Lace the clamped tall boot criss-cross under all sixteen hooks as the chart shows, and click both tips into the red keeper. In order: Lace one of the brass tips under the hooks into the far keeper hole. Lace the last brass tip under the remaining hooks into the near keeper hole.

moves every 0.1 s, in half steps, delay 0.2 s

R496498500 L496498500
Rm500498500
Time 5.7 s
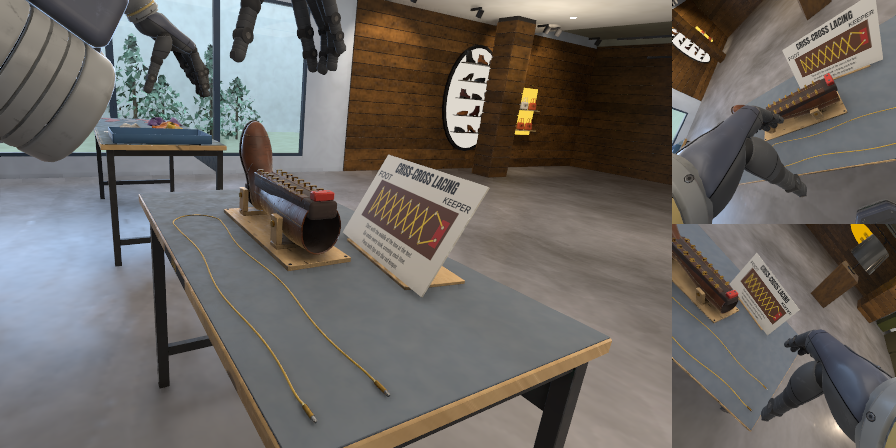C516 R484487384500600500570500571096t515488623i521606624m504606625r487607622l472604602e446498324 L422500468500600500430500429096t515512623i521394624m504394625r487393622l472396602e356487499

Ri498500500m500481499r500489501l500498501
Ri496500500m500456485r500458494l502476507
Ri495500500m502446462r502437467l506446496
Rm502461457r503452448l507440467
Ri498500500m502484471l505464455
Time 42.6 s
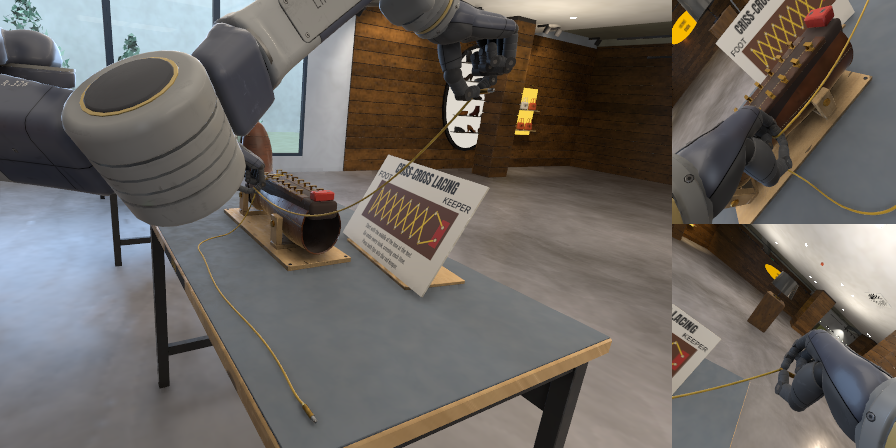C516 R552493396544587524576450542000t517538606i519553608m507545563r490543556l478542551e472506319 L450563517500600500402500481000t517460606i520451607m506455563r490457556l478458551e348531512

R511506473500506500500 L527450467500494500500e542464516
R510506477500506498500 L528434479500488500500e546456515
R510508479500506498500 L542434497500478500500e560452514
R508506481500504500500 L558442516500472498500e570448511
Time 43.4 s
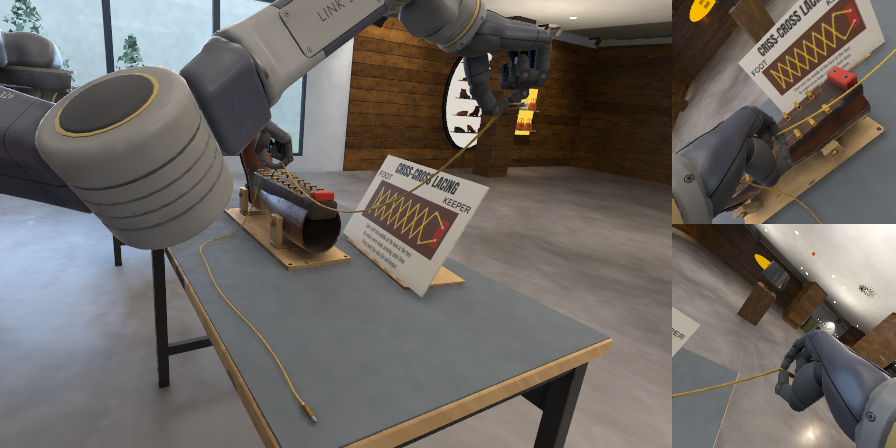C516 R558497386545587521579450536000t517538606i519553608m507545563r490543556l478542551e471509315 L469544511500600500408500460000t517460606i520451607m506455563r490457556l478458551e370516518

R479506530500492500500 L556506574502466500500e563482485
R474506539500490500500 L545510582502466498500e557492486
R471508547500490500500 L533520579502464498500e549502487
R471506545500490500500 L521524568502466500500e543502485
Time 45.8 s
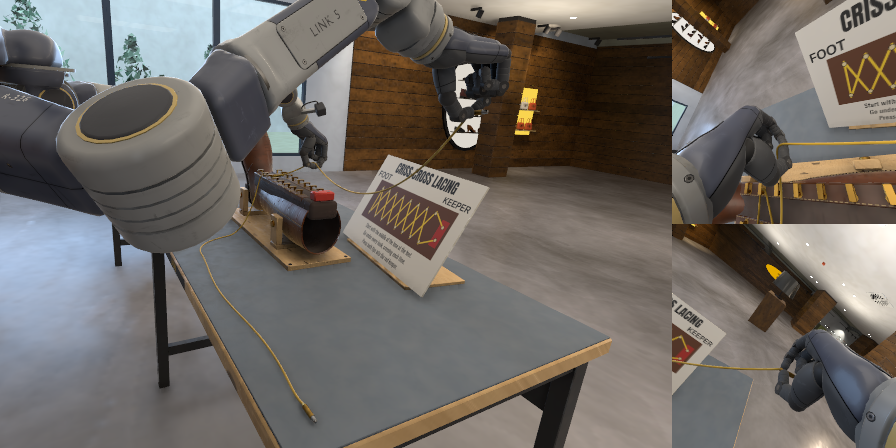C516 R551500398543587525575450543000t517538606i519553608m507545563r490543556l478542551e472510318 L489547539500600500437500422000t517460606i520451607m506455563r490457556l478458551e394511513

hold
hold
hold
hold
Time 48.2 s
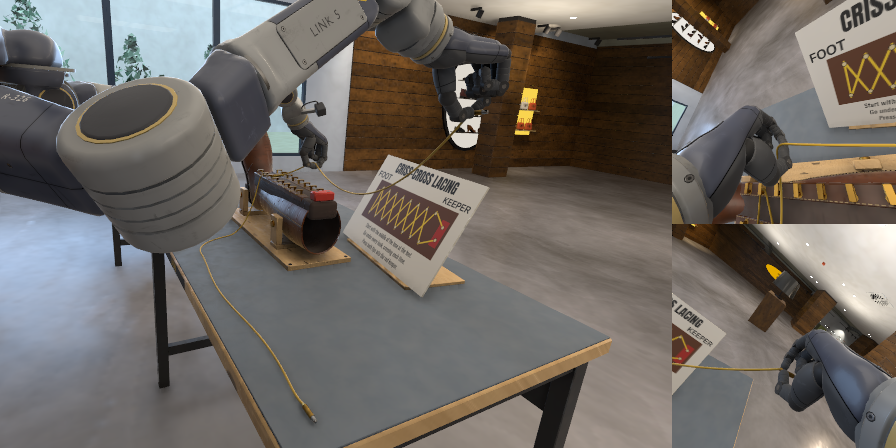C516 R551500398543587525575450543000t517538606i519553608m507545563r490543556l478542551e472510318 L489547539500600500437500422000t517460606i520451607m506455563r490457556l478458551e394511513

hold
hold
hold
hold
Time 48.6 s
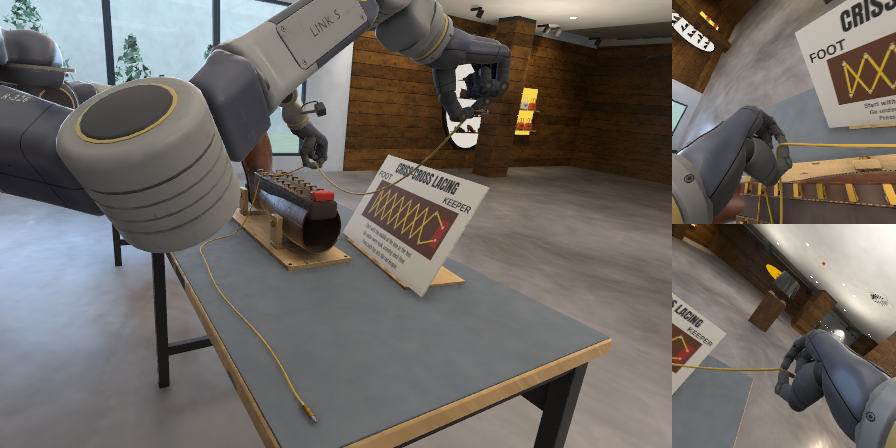C516 R551500398543587525575450543000t517538606i519553608m507545563r490543556l478542551e472510318 L489547539500600500437500422000t517460606i520451607m506455563r490457556l478458551e394511513

hold
hold
hold
hold
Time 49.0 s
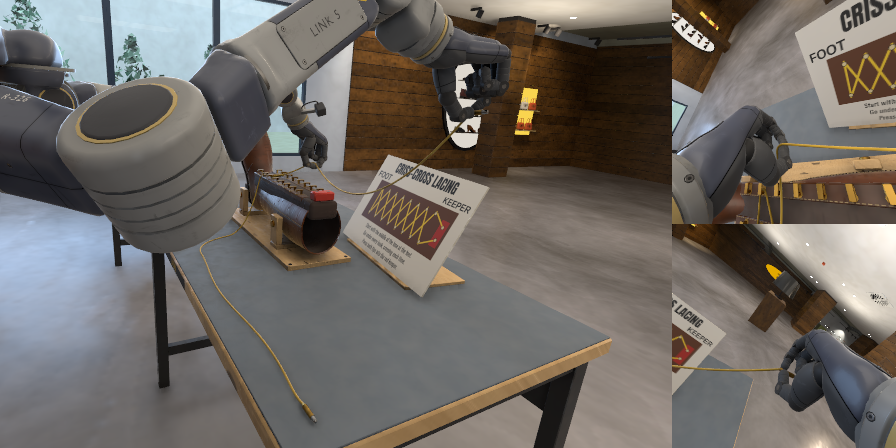C516 R551500398543587525575450543000t517538606i519553608m507545563r490543556l478542551e472510318 L489547539500600500437500422000t517460606i520451607m506455563r490457556l478458551e394511513

hold
hold
hold
hold
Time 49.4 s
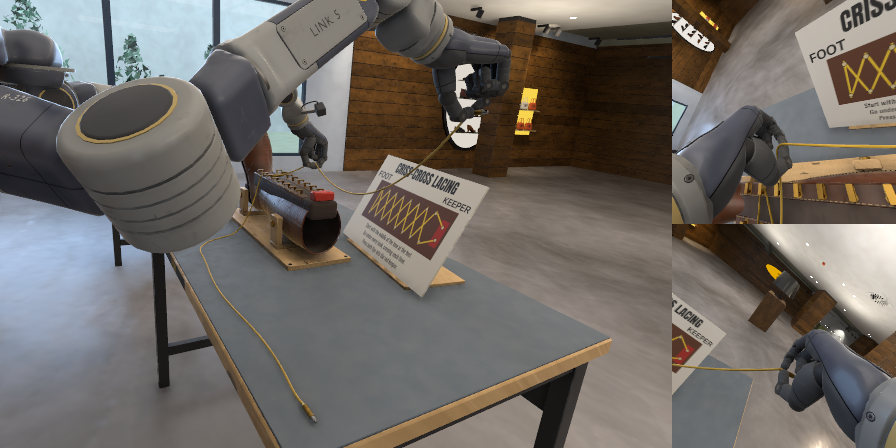C516 R551500398543587525575450543000t517538606i519553608m507545563r490543556l478542551e472510318 L489547539500600500437500422000t517460606i520451607m506455563r490457556l478458551e394511513

hold
hold
hold
hold
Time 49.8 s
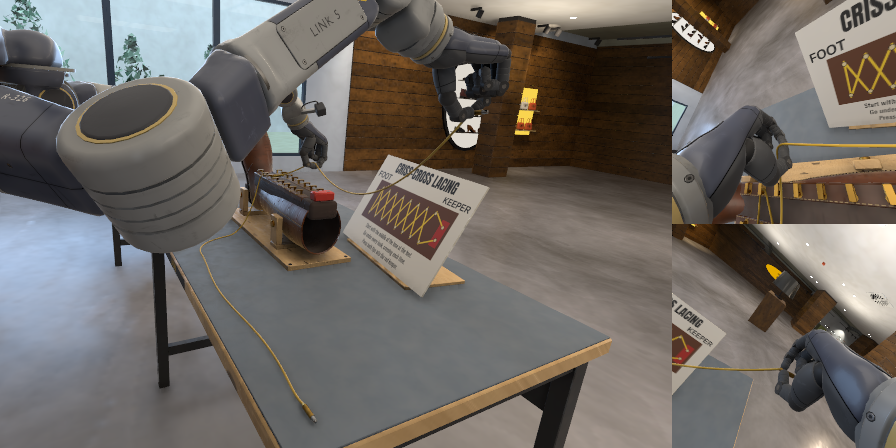C516 R551500398543587525575450543000t517538606i519553608m507545563r490543556l478542551e472510318 L489547539500600500437500422000t517460606i520451607m506455563r490457556l478458551e394511513

hold
hold
hold
hold
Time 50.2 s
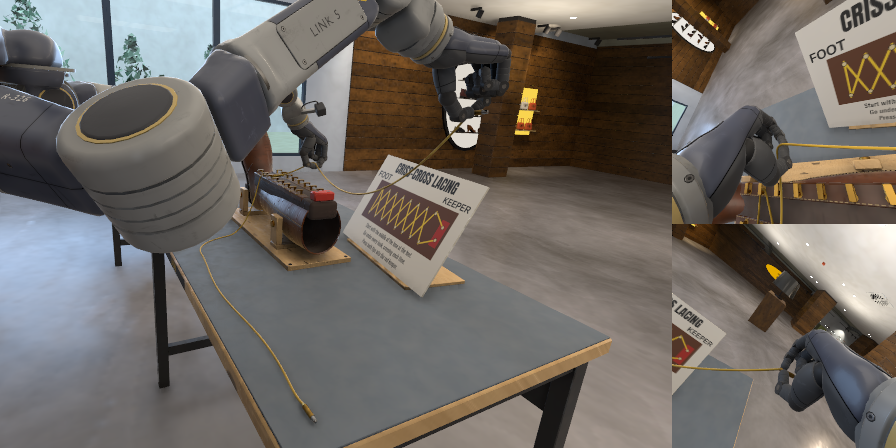C516 R551500398543587525575450543000t517538606i519553608m507545563r490543556l478542551e472510318 L489547539500600500437500422000t517460606i520451607m506455563r490457556l478458551e394511513

hold
hold
hold
hold
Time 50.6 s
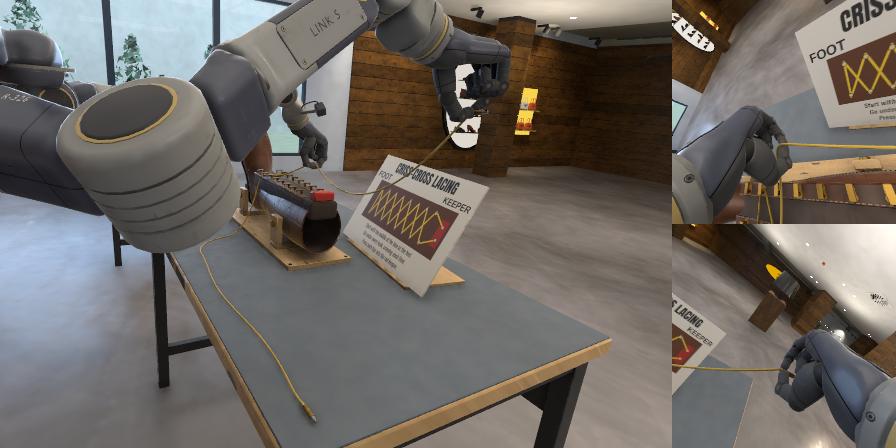C516 R551500398543587525575450543000t517538606i519553608m507545563r490543556l478542551e472510318 L489547539500600500437500422000t517460606i520451607m506455563r490457556l478458551e394511513

hold
hold
hold
hold
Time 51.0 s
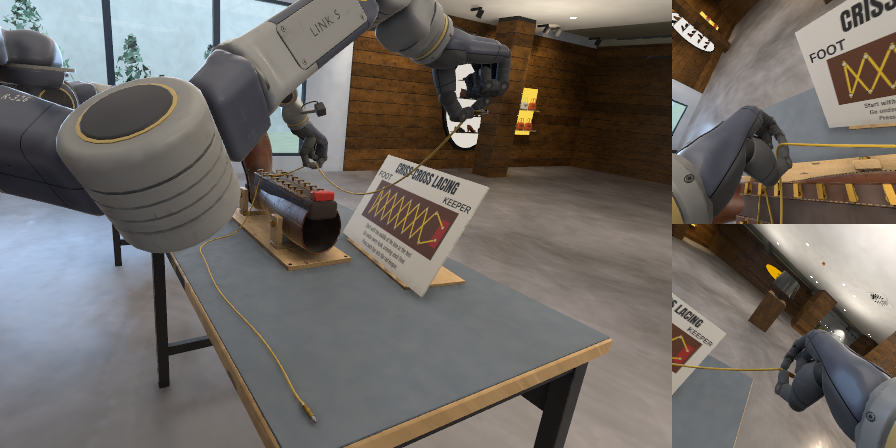C516 R551500398543587525575450543000t517538606i519553608m507545563r490543556l478542551e472510318 L489547539500600500437500422000t517460606i520451607m506455563r490457556l478458551e394511513

hold
hold
hold
hold
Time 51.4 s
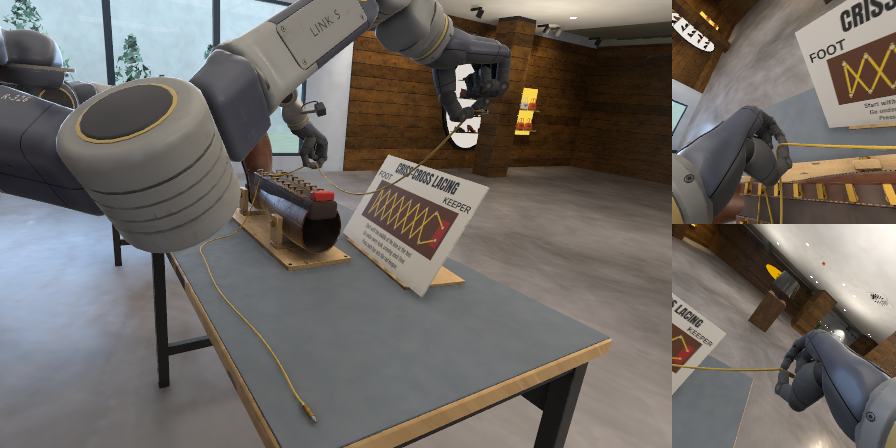C516 R551500398543587525575450543000t517538606i519553608m507545563r490543556l478542551e472510318 L489547539500600500437500422000t517460606i520451607m506455563r490457556l478458551e394511513

hold
hold
hold
hold
hold
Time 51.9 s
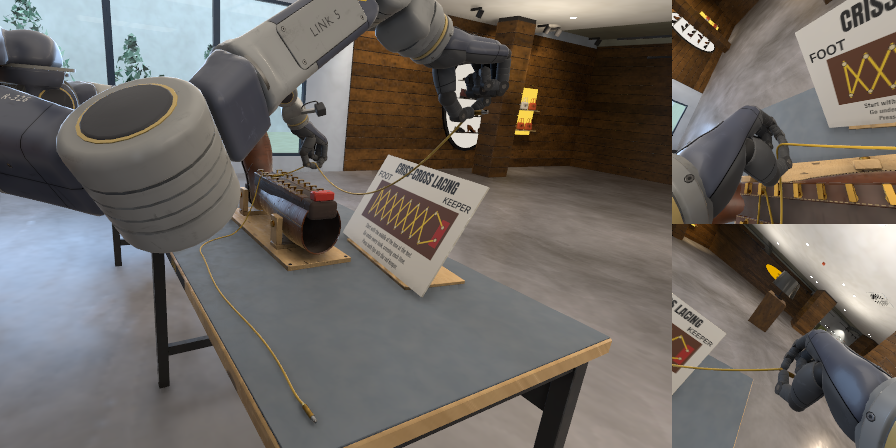C516 R551500398543587525575450543000t517538606i519553608m507545563r490543556l478542551e472510318 L489547539500600500437500422000t517460606i520451607m506455563r490457556l478458551e394511513

R498502496 L501530506
R500506496 L503562512
R500510498 L505578508
R500510496 L506570497e508530495
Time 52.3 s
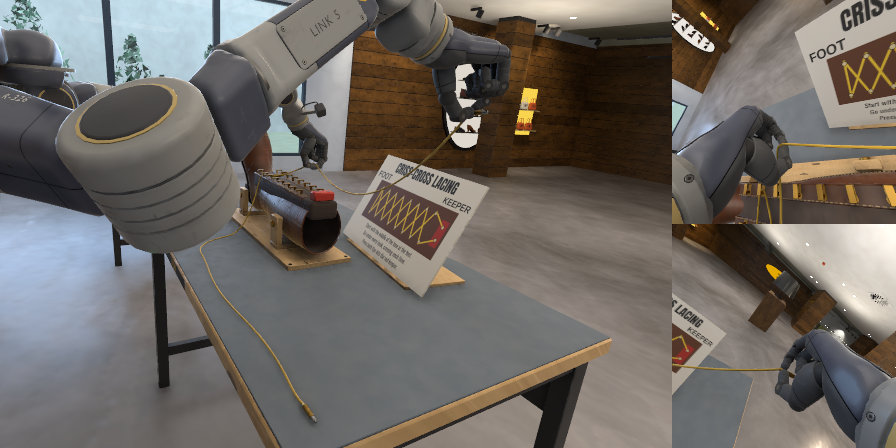C516 R550500398543587525575450543000t517538606i519553608m507545563r490543556l478542551e472510318 L490550540500600500437500422000t517460606i520451607m506455563r490457556l478458551e394512513

R509508475500504500500 L514540476
R521508455500510500500 L520508460
R526508447500512500500 L524490447
R524510447502512500500 L524484445
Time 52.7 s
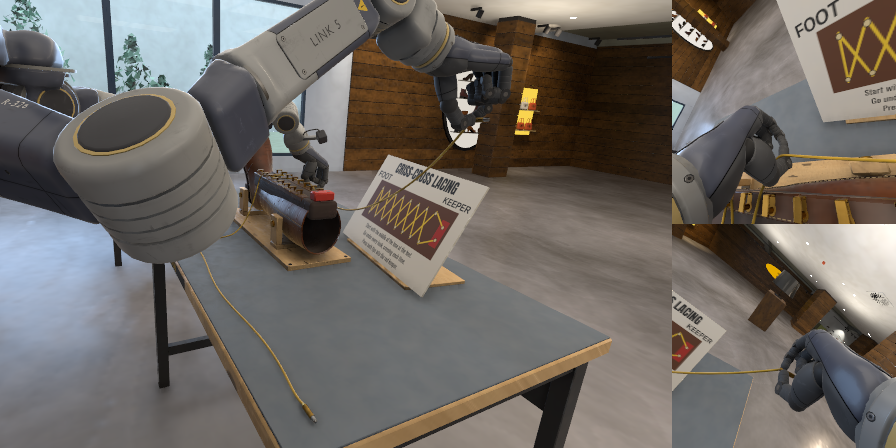C516 R552503396544587524576450543000t517538606i519553608m507545563r490543556l478542551e472512316 L492564539500600500437500422000t517460606i520451607m506455563r490457556l478458551e395518512

R520510458500510500500 L524476447
R513508470500506500500e495498489 L521468451
R508508481500504498500e497498492 L512448459500506500500e517468492
R506508483500504498500e498508496 L500432466500512500500
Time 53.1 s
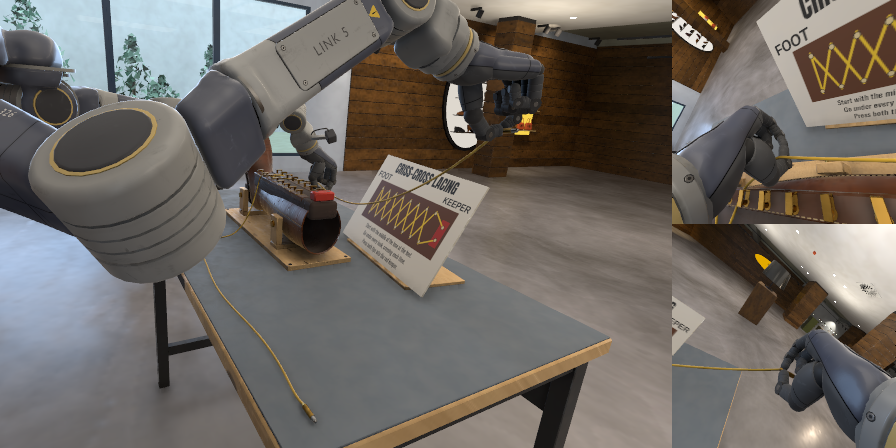C516 R558505385545587520579450535000t517538606i519553608m507545563r490543556l478542551e470513313 L498560527500600500437500422000t517460606i520451607m506455563r490457556l478458551e403516509

R503508488500504500500 L478432464500520500500
R503508488 L455442457500528500500
R501508494 L437460455500534500500
R498508498 L423476454498534500500e429504528
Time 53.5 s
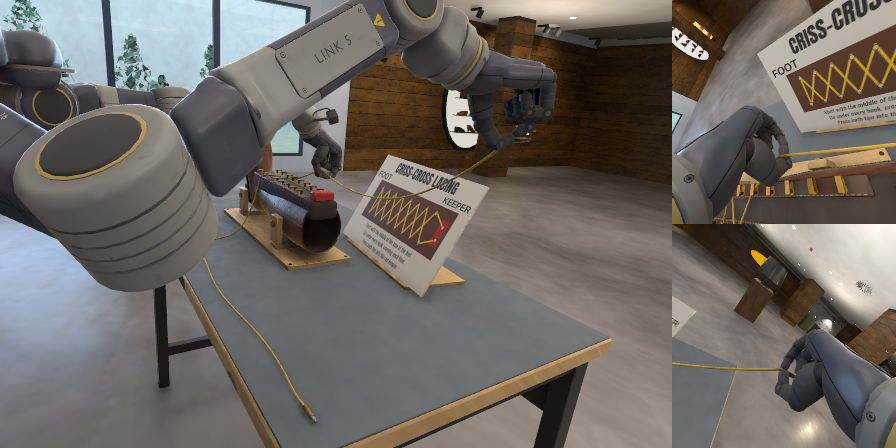C516 R560507382546587519580450533000t517538606i519553608m507545563r490543556l478542551e469515312 L498549519500600501430501428000t517460606i520451607m506455563r490457556l478458551e401511510

R491508509500498500500 L411490461498534500500e420514525
R486510520500496500500 L406498470498536500500e408522522
R480510534500492500500 L402508483498536502500e401528517
R473510545500490500500 L401512495498534502500e402534507
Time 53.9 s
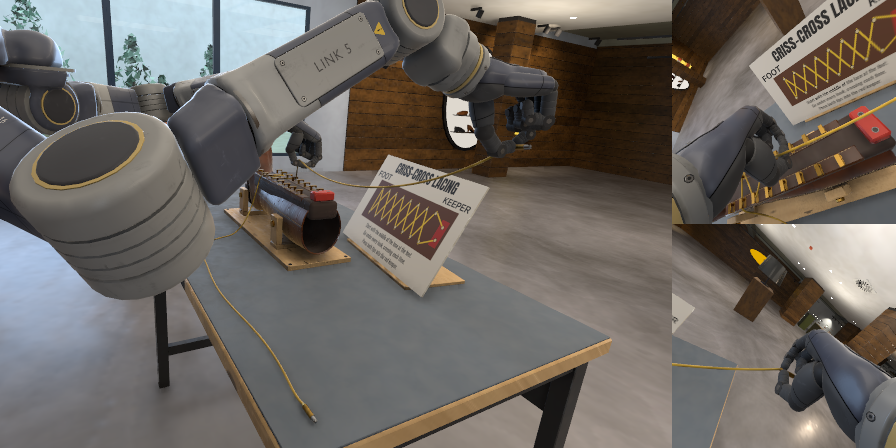C516 R560509382546587519580450534000t517538606i519553608m507545563r490543556l478542551e469516311 L482542510501600501415501448000t517460606i520451607m506455563r490457556l478458551e385512516

R469506550500488500500 L410518506498534500500e409542498
R469508550500488500500 L423528510498534500500e419546491
R478514535500492500500 L447550508498522500500e442546488
R490508517500496500500 L472562503
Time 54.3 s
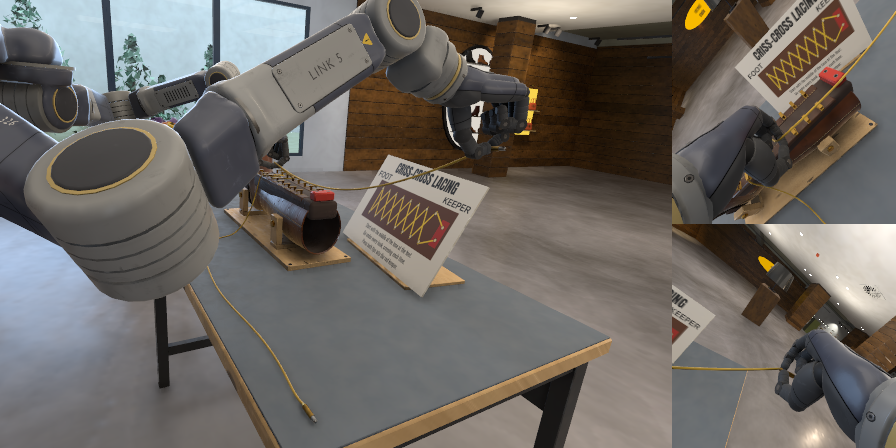C516 R555511391545587522577450539000t517538606i519553608m507545563r490543556l478542551e470517313 L462545508501600501404501471000t517460606i520451607m506455563r490457556l478458551e364519517

R493508509500496500500 L487574495
R495506507 L497570488
R501506492500502500500 L509540475
R509504475502506500500 L520508462
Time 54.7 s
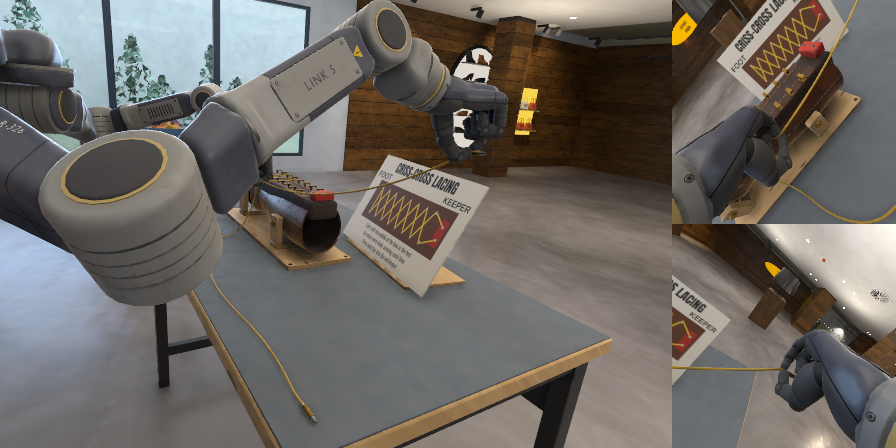C516 R551514397544587524575450543000t517538606i519553608m507545563r490543556l478542551e470519315 L455558509500600500402500481000t517460606i520451607m506455563r490457556l478458551e354529514

R516504464502508500500 L527492451e543486509
R518504464500508500500 L531486448e549480511
R515504468500506500500 L531476450
R511504475500504500500 L529466455
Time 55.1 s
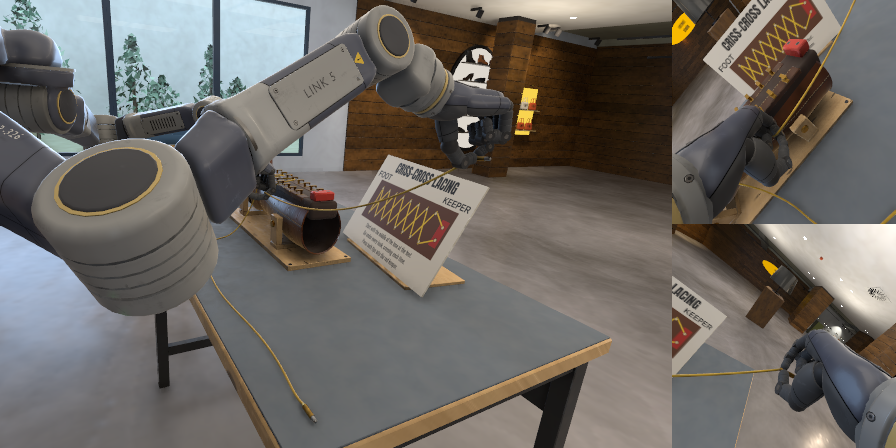C516 R554515392544587523577450539000t517538606i519553608m507545563r490543556l478542551e469520313 L460563500500600500402500481000t517460606i520451607m506455563r490457556l478458551e361530515

R508506481500504500500 L527448467502494500500
R504504485 L528434481500488500500
R503504488500504498500 L540434500500478500500e561446503
R503504490 L558444516500470500500e574446496
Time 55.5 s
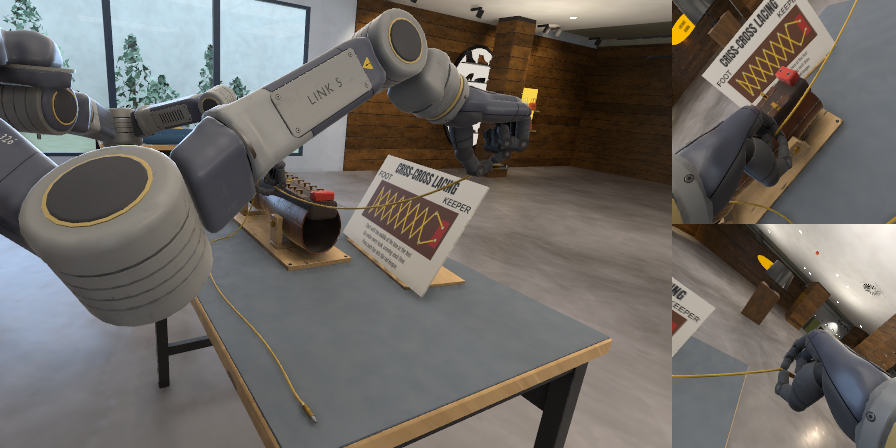C516 R557517387545587521578450537000t517538606i519553608m507545563r490543556l478542551e469521312 L466556493500600500402500479000t517460606i520451607m506455563r490457556l478458551e369526516

R501506494 L572460530500468500500e575460490
R500506498 L575478542500468500500e573468484
R493506509500498500500 L572490555502466500500e568476481
R484504520500496500500 L567498565502464498500e560484479
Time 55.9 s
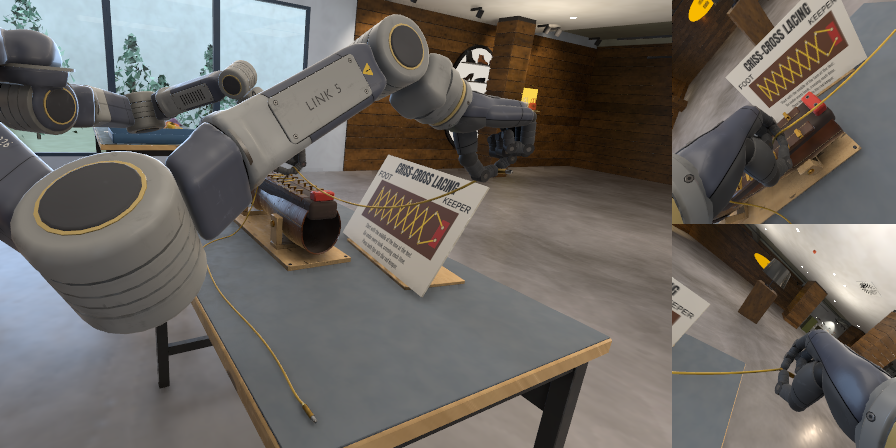C516 R558518385546586521579450536000t517538606i519553608m507545563r490543556l478542551e468522311 L478544495500600500408500460000t517460606i520451607m506455563r490457556l478458551e384516516

R477504533500492500500 L557506576502466498500e550488480
R473504543500490500500 L545510582502466500500
R469504550500488500500e508498515 L533520579502466500500
R471504547500488500500 L524524570502468498500
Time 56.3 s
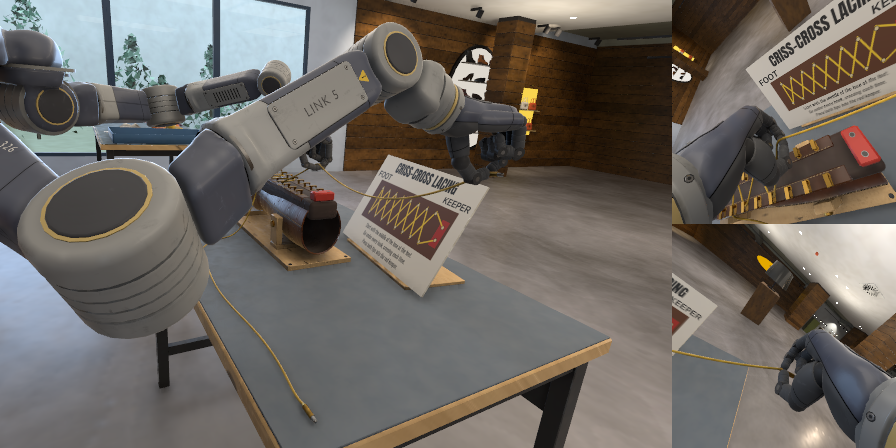C516 R555519391545586523577450539000t517538606i519553608m507545563r490543556l478542551e469524313 L494543512500600500424499435000t517460606i520451607m506455563r490457556l478458551e400511511

R481502528 L511518543502480498500
hold
hold
L496498498
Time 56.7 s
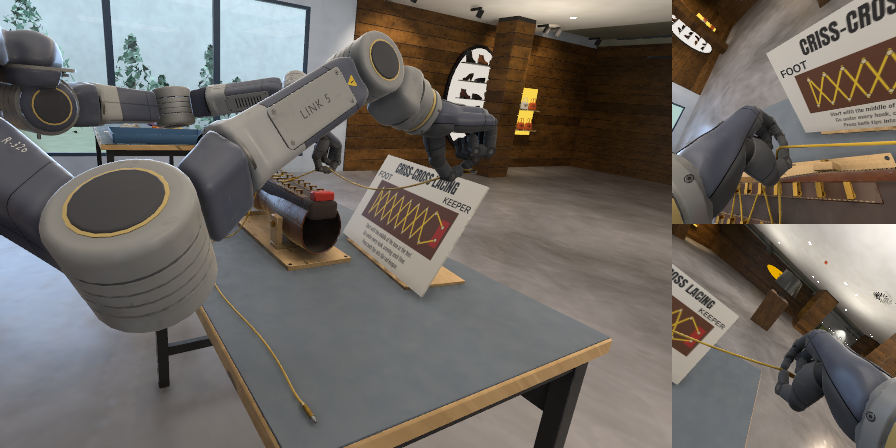C516 R550521399544586525575450544000t517538606i519553608m507545563r490543556l478542551e470524314 L499547524500600500437500422000t517460606i520451607m506455563r490457556l478458551e404511509

hold
hold
R498498500
hold
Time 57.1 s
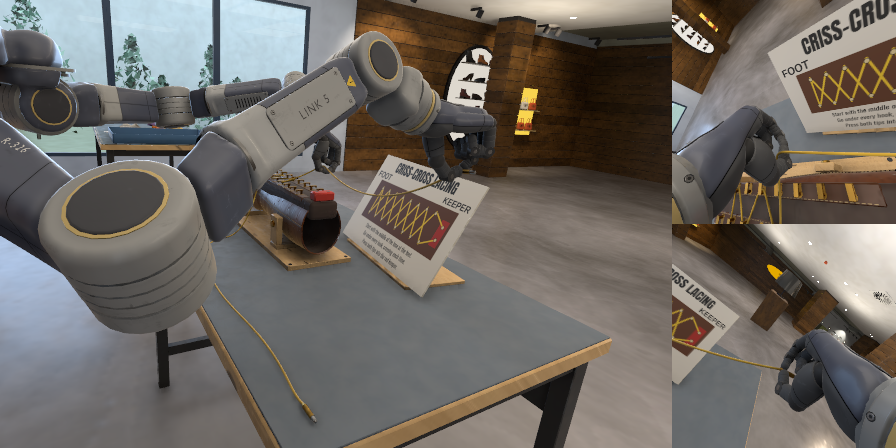C516 R550521399544586525575450544000t517538606i519553608m507545563r490543556l478542551e469524314 L498547523500600500437500422000t517460606i520451607m506455563r490457556l478458551e403511509

hold
hold
Rt502519490
hold
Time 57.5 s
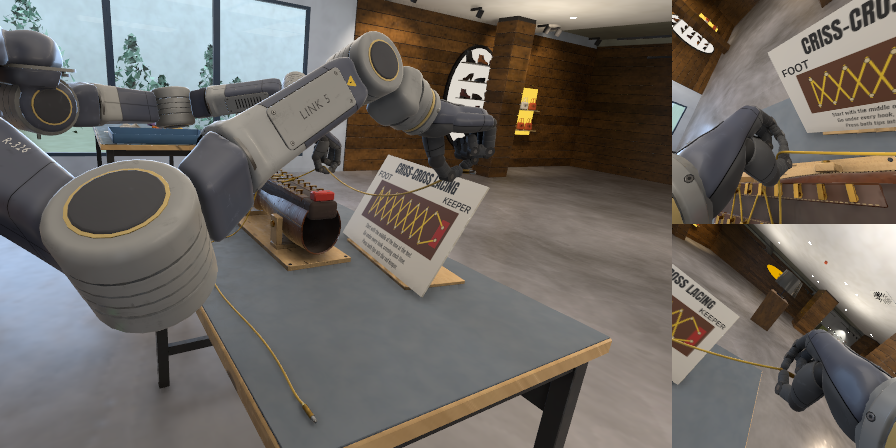C516 R550521399543586525575450544000t517538606i519553608m507545563r490543556l478542551e470524314 L498547524500600500437500422000t517460606i520451607m506455563r490457556l478458551e403511509

hold
hold
hold
hold
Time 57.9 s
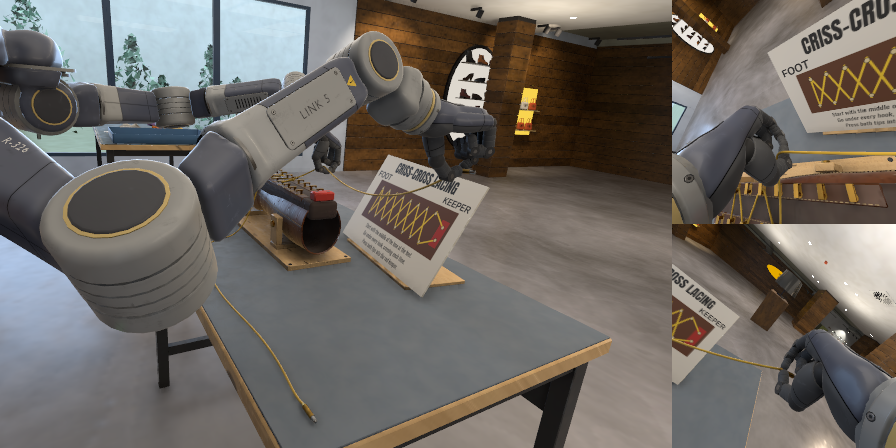C516 R550520399543586525575450544000t518538606i519553608m507545563r490543556l478542551e470524314 L498547524500600500437500422000t517460606i520451607m506455563r490457556l478458551e403511509

hold
hold
hold
hold
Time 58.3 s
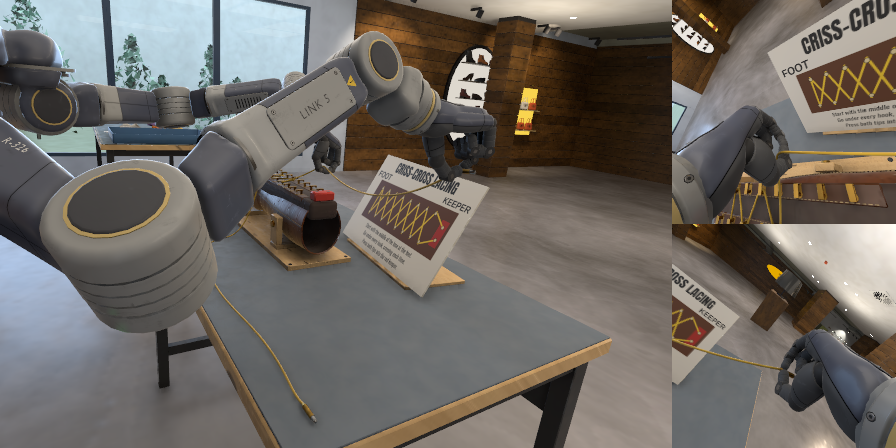C516 R550520399544586525575450544000t518538606i519553608m507545563r490543556l478542551e470524314 L498547524500600500437500422000t517460606i520451607m506455563r490457556l478458551e403511509

hold
hold
hold
hold
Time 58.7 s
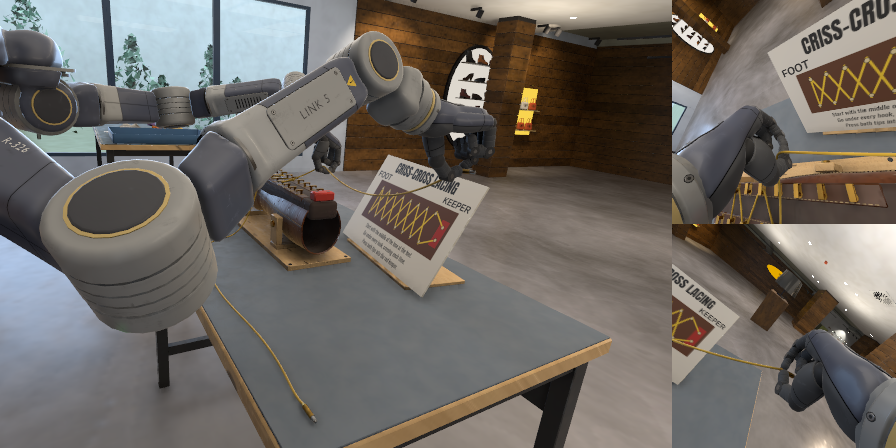C516 R550520399543586525575450544000t518538606i519553608m507545563r490543556l478542551e470524314 L498547524500600500437500422000t517460606i520451607m506455563r490457556l478458551e403511509

hold
hold
hold
hold
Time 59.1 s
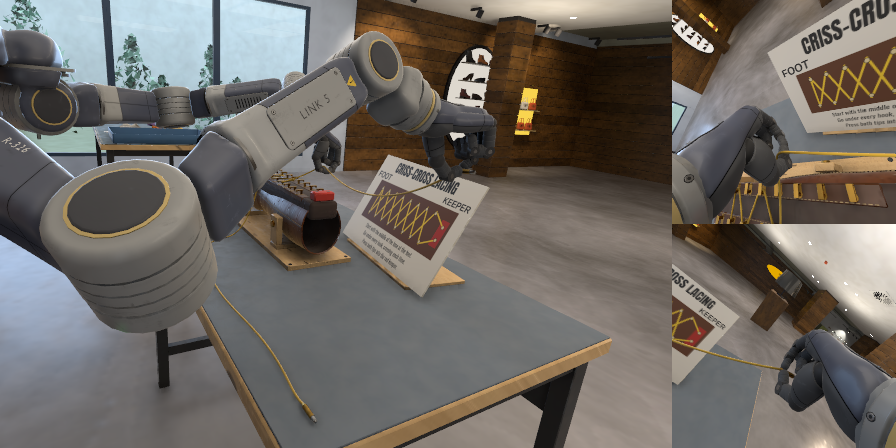C516 R550520399543586525575450544000t518538606i519553608m507545563r490543556l478542551e470524314 L498547524500600500437500422000t517460606i520451607m506455563r490457556l478458551e403511509

hold
hold
hold
hold
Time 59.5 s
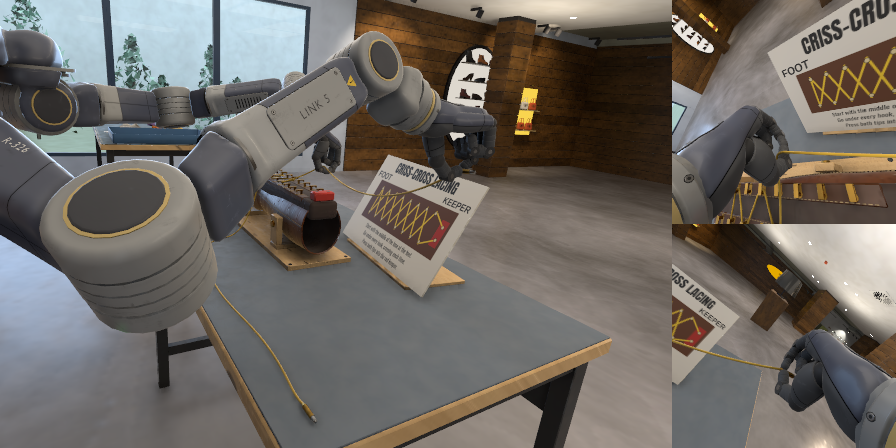C516 R550520399543586525575450544000t518538606i519553608m507545563r490543556l478542551e470524314 L498547524500600500437500422000t517460606i520451607m506455563r490457556l478458551e403511509

hold
hold
hold
hold
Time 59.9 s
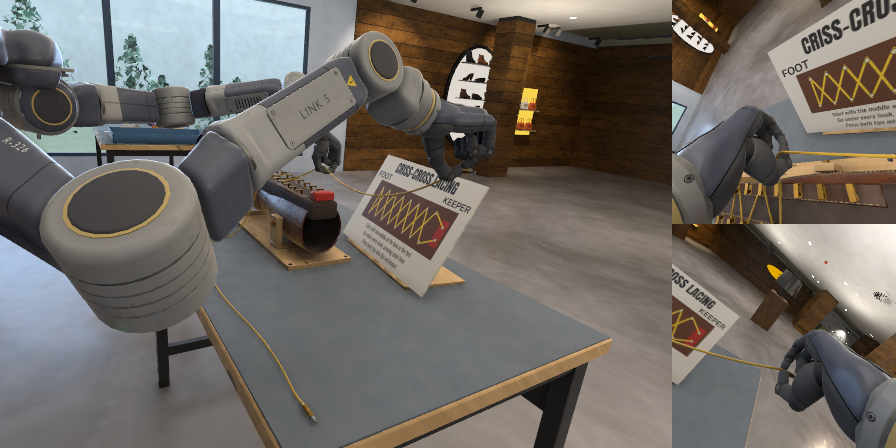C516 R550520399543586525575450544000t518538606i519553608m507545563r490543556l478542551e470524314 L498547524500600500437500422000t517460606i520451607m506455563r490457556l478458551e403511509

hold
hold
hold
hold
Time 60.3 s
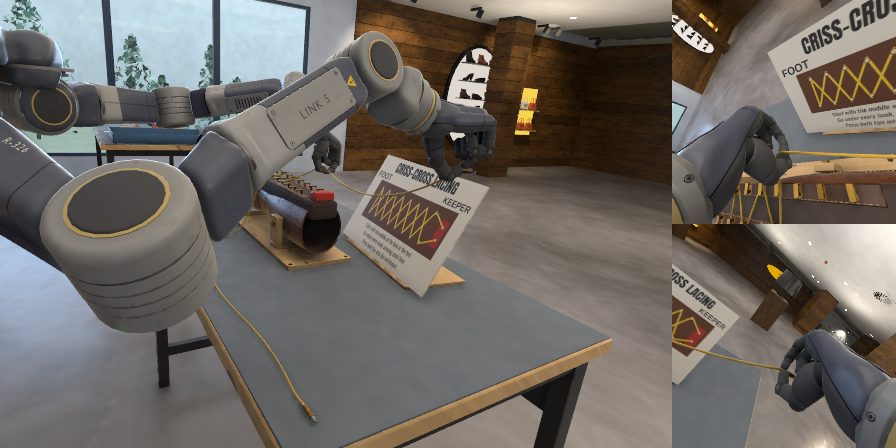C516 R550520399543586525575450544000t518538606i519553608m507545563r490543556l478542551e470524314 L498547524500600500437500422000t517460606i520451607m506455563r490457556l478458551e403511509

hold
hold
hold
hold
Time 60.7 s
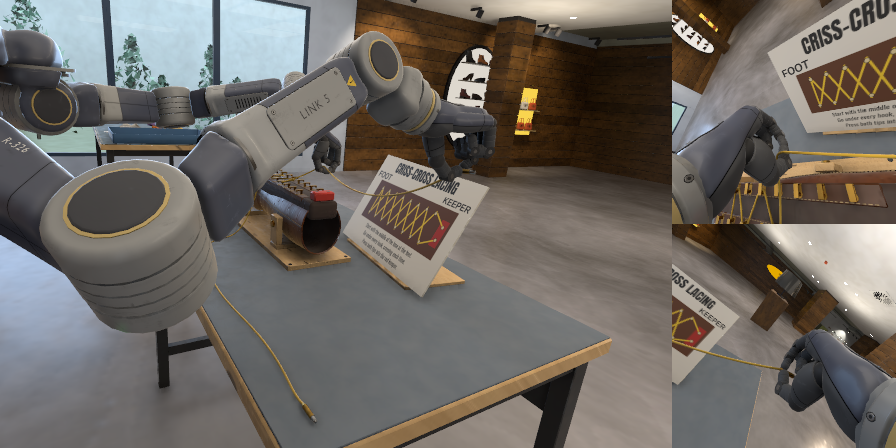C516 R550520399543586525575450544000t518538606i519553608m507545563r490543556l478542551e470524314 L498547524500600500437500422000t517460606i520451607m506455563r490457556l478458551e403511509

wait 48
R496500502 L501530506
R494504505500498500500 L503562512
R493506509 L505578508
L508570497e507530493
R503502490500502500500 L514540478
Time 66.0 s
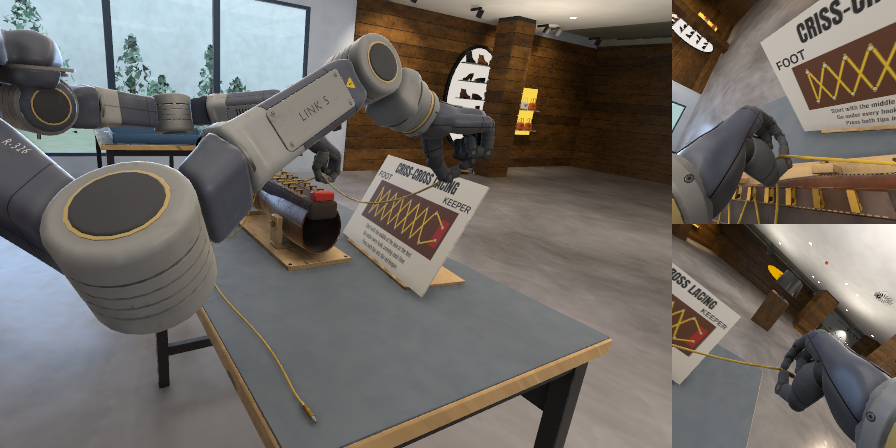C516 R550521400543586526574450544000t518538606i519553608m507545563r490543556l478542551e470524315 L499556525500600500437500422000t517460606i520451607m506455563r490457556l478458551e403515509

R511502473500504500500 L520508460
R516502464500506500500 L525490449
R516502464500508500500 L524484447
R513502470500508500500 L522476447
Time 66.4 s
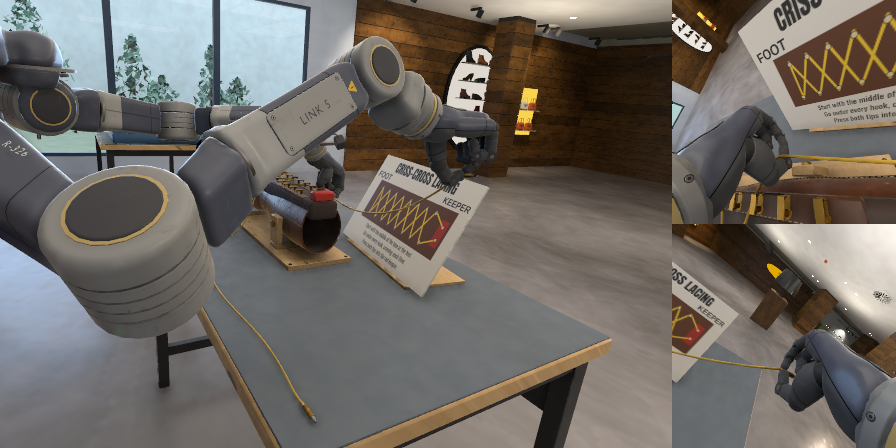C516 R551522397544587524575450543000t518538606i519553608m507545563r490543556l478542551e469525314 L503564520500600500437500423000t517460606i520451607m506455563r490457556l478458551e406519507

R508502479e497498494 L521466449e534478478
R504502485500502500500e498498496 L512448459500504500500e525468487
R503502490500502500500e500500500 L500432466500512500500e507466493
R501502492500502500500e500500500 L478432464500522500500e485474512
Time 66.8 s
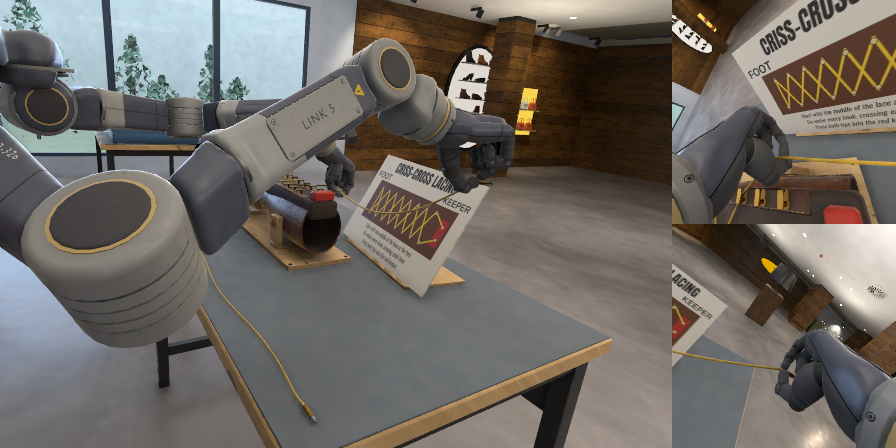C516 R555523391545587523577450540000t518538606i519553608m507545563r490543556l478542551e468525312 L509558509500600500437500423000t517460606i520451607m506455563r490457556l478458551e413517503

R499502494500502500500 L455444459500528500500e467484526
R498502498 L437462455498532500500e449496534
R496504502 L423476454498534500500e440504537
R491504513500498500500 L411490461498536500500
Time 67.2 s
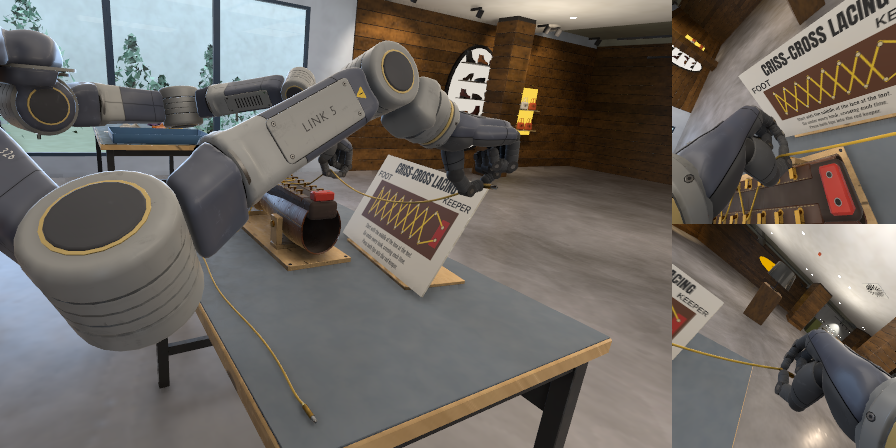C516 R555524390545587522578450539000t518538606i519553608m507545563r490543556l478542551e468525311 L503545500500600501424501435000t517460606i520451607m506455563r490457556l478458551e409511505

R486502524500494500500 L406500470498536502500
R478502537500492498500 L402506485500534502500
R471502545500490498500 L401510497500534500500e402528527
R467502552500492500500 L410520504498536500500
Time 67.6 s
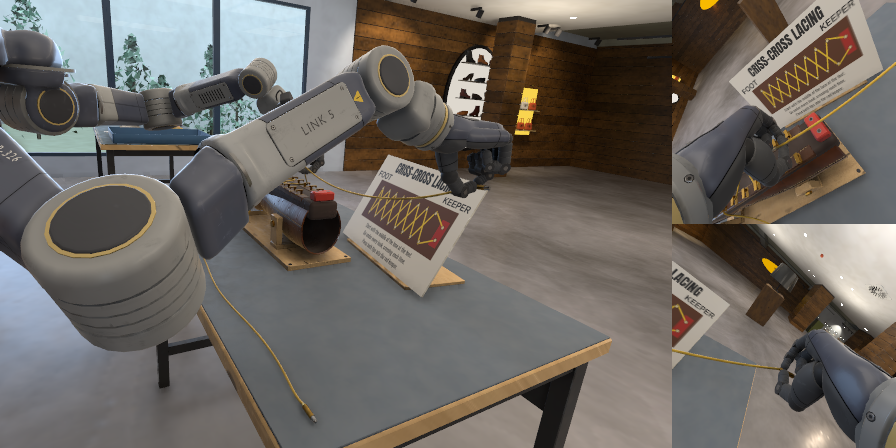C516 R554525393544587523577450541000t518538606i519553608m507545563r490543556l478542551e468526312 L484543492500600501410501457000t517460606i520451607m506455563r490457556l478458551e394514513

R469502550 L422530508498534502500
R478504537500498500500 L449548508498520502500
R488504517 L472564503
R493504509e502496504 L488574497e473542493
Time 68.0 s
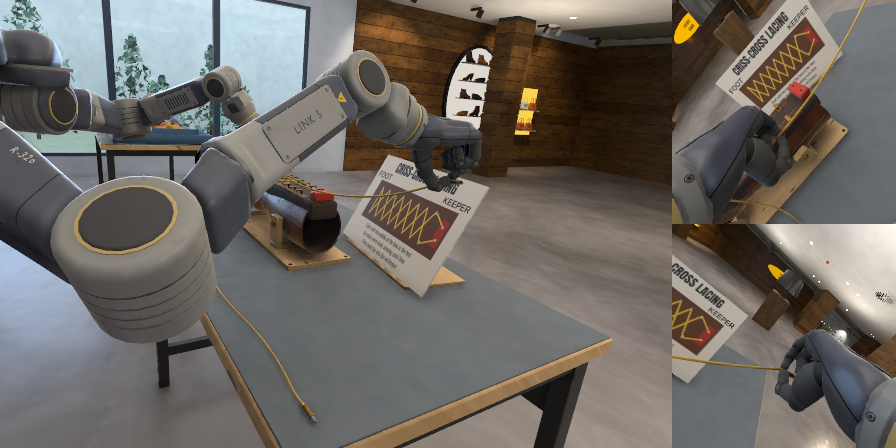C516 R547525404543587525574450544000t518538606i519553608m507545563r490543556l478542551e470527316 L466548493500600501402501480000t517460606i520451607m506455563r490457556l478458551e373521517

R493502507 L497570490500500500500
R501500492 L507540475
R510502477 L520508460
R516504466 L529492451
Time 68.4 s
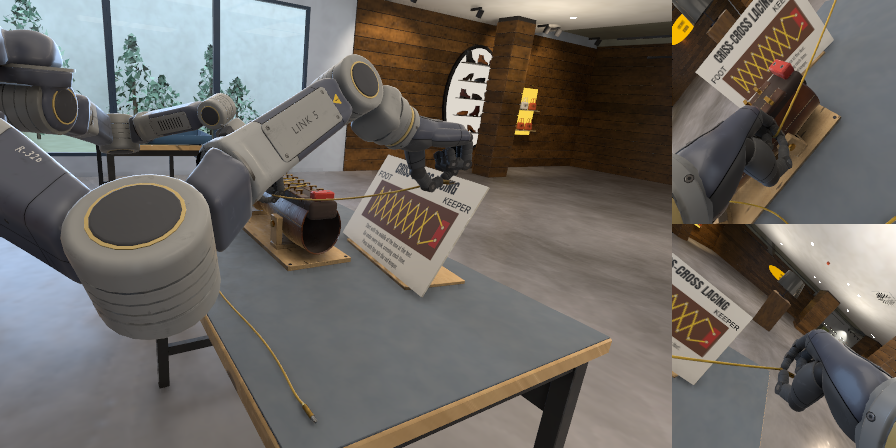C516 R546526406543587525574450545000t518538606i519553608m507545563r490543556l478542551e470527317 L464563492500600500402500481000t517460606i520451607m506455563r490457556l478458551e367531515

R516504466 L531486448
R515502470 L531476452e558478498
R510500477500502500500 L529464457e556470498
R504502485500504500500 L527440467500494500500e560458496
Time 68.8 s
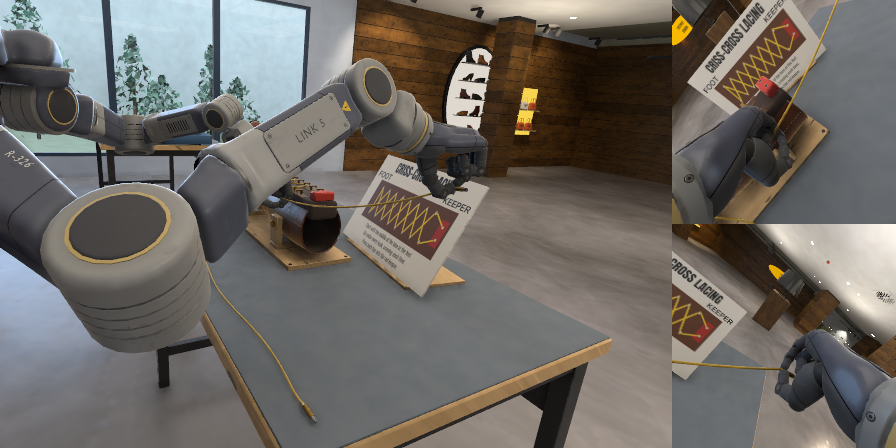C516 R550527400543587525574450545000t518538606i519553608m507545563r490543556l478542551e469528315 L471562482500600500402500481000t517460606i520451607m506455563r490457556l478458551e376531515

L526420481500488500500e558450494
R496502502500500500500 L535414506500480500500e557442490
R493502507500498500500 L549424529500472500500e555444486
R493502509 L565448539500468500500e558454480
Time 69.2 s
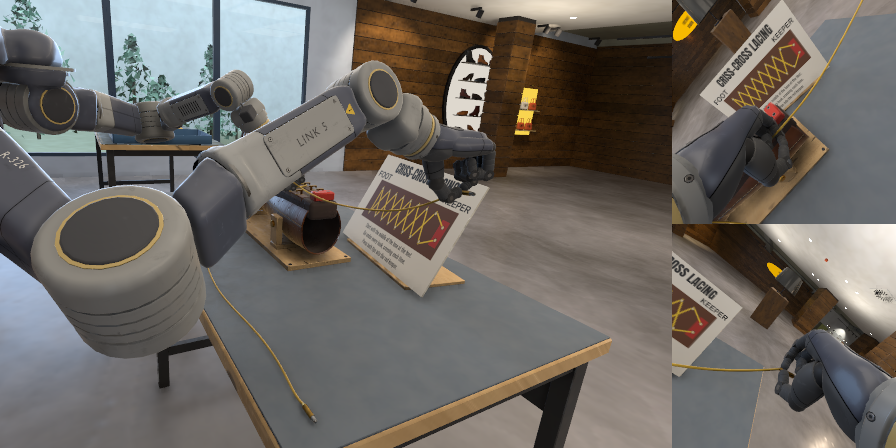C516 R551528398543587525575450543000t518538606i519553608m507545563r490543556l478542551e468528314 L479546478500600500404500472000t517460606i520451607m506455563r490457556l478458551e392518514

R495502507500498500500 L573474546502466498500e559470473
R491504511 L574490554502466498500e557482472
R486502520 L571500561500464500500e555482468
R479504530 L561510566500464500500e545488471
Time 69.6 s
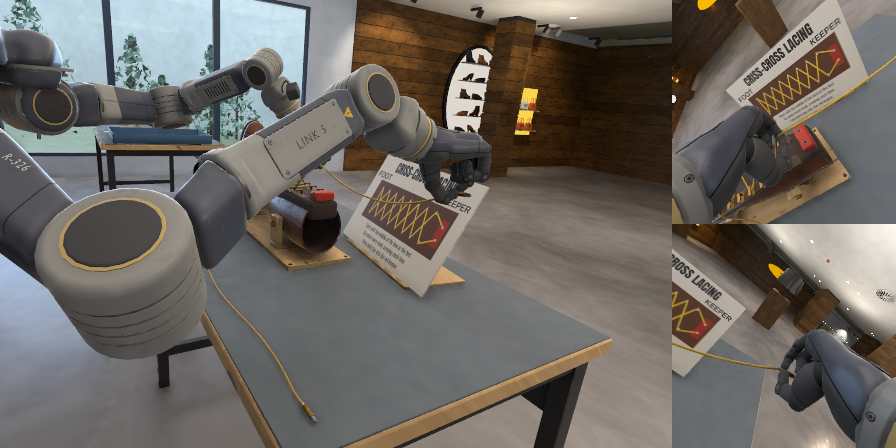C516 R550529399543587525575450544000t518538606i519553608m507545563r490543556l478542551e468529314 L492538486500600500412500452000t517460606i520451607m506455563r490457556l478458551e401512510

R476500537 L552518571502466498500
R474502539 L538532572502466498500
R474504537 L523542568502468498500
R484502522 L510530541502480500500
